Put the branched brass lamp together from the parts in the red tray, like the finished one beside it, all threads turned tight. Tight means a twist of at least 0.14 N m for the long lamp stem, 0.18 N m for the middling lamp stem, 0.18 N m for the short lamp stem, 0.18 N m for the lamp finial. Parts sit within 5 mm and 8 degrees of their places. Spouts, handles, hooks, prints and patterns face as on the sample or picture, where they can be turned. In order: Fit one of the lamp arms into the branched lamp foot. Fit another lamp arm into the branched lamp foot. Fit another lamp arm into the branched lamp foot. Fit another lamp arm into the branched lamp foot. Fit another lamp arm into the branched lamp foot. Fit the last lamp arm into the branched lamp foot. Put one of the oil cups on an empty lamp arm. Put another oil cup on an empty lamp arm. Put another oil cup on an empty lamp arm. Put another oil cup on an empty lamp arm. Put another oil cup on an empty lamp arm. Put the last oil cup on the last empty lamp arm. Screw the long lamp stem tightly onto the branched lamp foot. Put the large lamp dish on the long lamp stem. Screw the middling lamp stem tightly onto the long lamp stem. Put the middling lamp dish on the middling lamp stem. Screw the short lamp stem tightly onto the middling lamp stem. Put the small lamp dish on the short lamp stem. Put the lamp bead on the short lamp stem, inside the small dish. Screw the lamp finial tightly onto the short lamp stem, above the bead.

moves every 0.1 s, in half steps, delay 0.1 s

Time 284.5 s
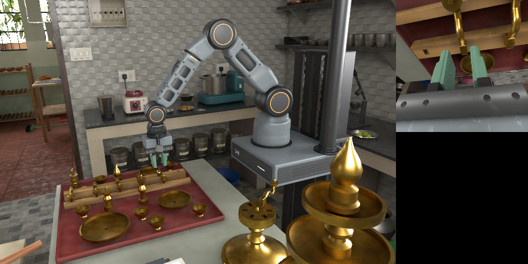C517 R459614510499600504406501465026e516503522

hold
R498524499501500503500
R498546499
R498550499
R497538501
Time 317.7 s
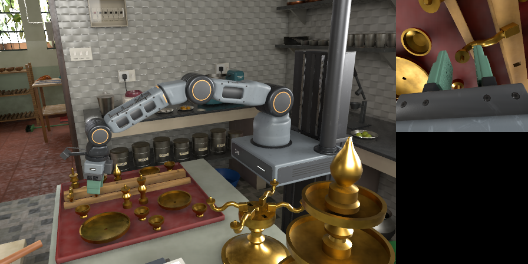C517 R411618474481598503493495600034e496544504

R500512500
R500502500
hold
R500498500500500500466
hold
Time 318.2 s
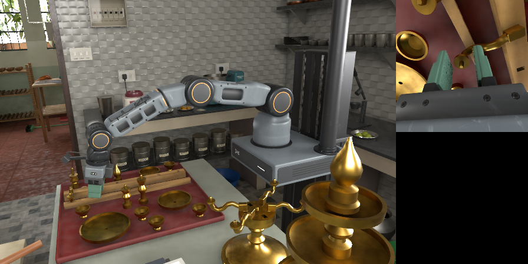C517 R412621474481598503493495600034e495546504

hold
hold
hold
hold
hold
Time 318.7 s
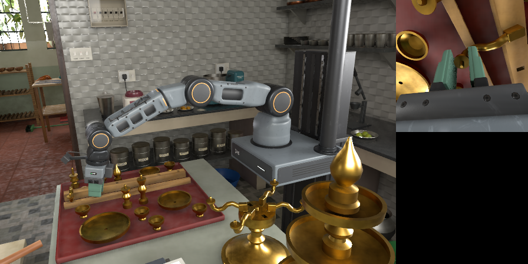C517 R412621474481598503493495600021e495546504

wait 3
R500480500
R500454500
R500422500
R502400501
R513386499
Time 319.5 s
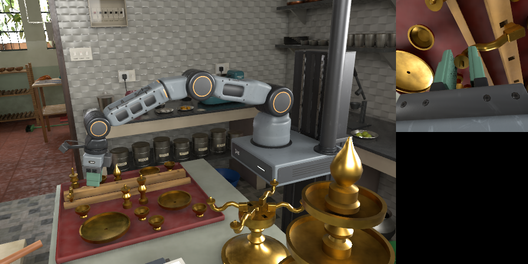C517 R411608474481598503493496600021e496541505

R532386496
R564406493500500500500
R592434488
R611462476
R616484463501498498500
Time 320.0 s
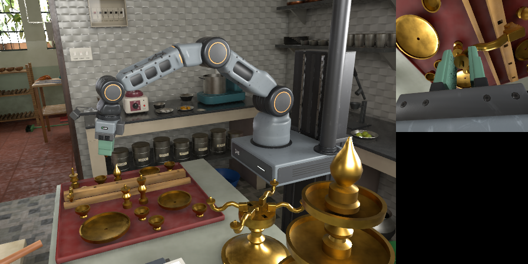C517 R428584472481598503493496600021e508516507

R616496452
R613496444498498499500
R610496436498498499500
R607496433
R607496428
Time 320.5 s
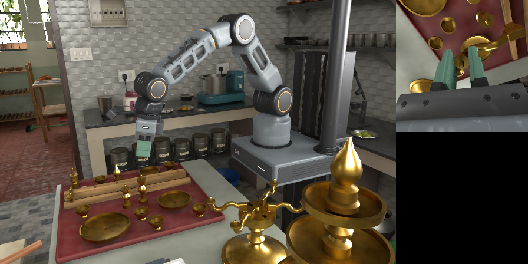C517 R459582459481598502491496600021e527500505

R605496428500498500500
R603496427
R602496424498498499500
R601496422
R601496422
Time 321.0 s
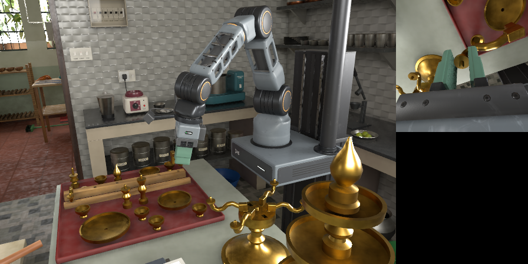C517 R487581440481598501490497599021e541495501

R599496421501498498500
R598496418
R597496416498498499500
R595496415
R590496412498498499500
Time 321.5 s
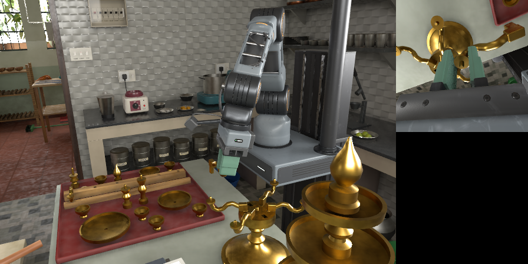C517 R515580418481598501489497599021e550497492

R586498406
R577498398498498499500
R563502394
R548520403500498500500
R537538420
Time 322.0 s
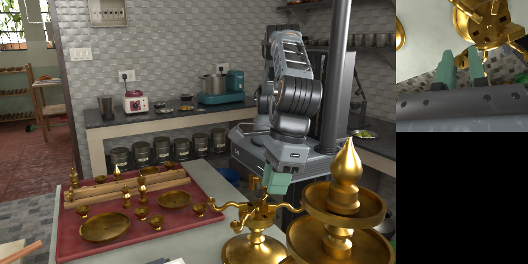C517 R536579393482598500487498599021e557509476

R520544454
R505540483
R498522499
R497508501
hold
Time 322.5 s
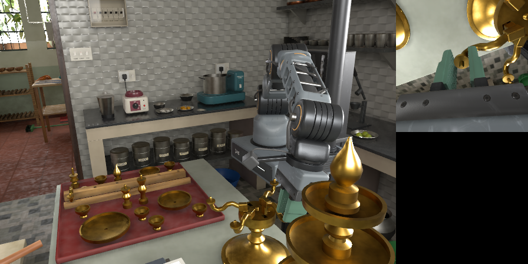C517 R540588384482598500487498599021e558522466

hold
hold
R501502503500498500500
R503504503500496500500
R503506503
R501508503
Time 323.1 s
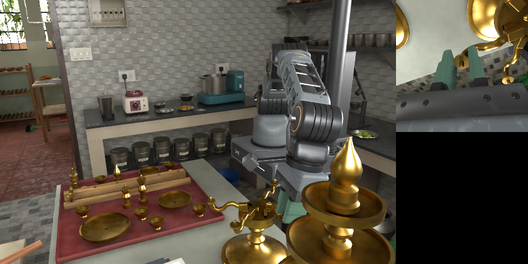C517 R540589385482598500485498599021e558521467

R500510500
R500510500
R500508500
R500510500
R499510502
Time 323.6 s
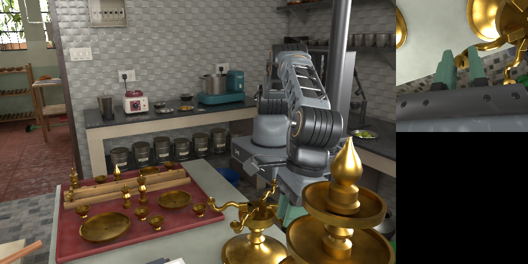C517 R541591385482598500485498599021e558522466

R499510502
R500508500
R500510500
R500510500
R500508500
